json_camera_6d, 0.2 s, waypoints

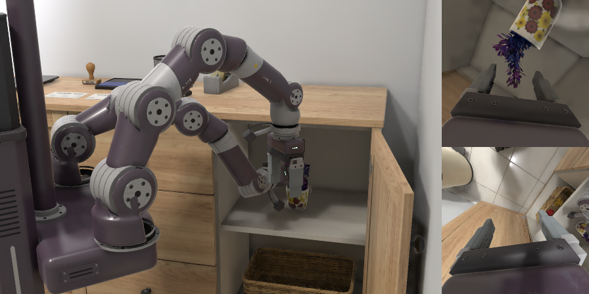R 155 92 1407, 2 95 30, -39 -27 88, 94. L 210 72 1806, 56 -15 82, -79 19 58, 78. Camera 1191, -2 -95 -30
{"right": {"position": [0.155, 0.092, 1.407], "rotation": [-0.922, 0.137, -0.361, -0.386, -0.266, 0.884], "gripper": 0.094}, "left": {"position": [0.210, 0.072, 1.806], "rotation": [0.242, 0.970, 0.011, -0.793, 0.191, 0.579], "gripper": 0.078}}

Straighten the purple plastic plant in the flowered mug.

{"right": {"position": [0.155, 0.092, 1.407], "rotation": [-0.922, 0.137, -0.361, -0.386, -0.265, 0.884], "gripper": 0.094}, "left": {"position": [0.199, 0.076, 1.786], "rotation": [0.241, 0.970, 0.010, -0.793, 0.191, 0.579], "gripper": 0.094}}
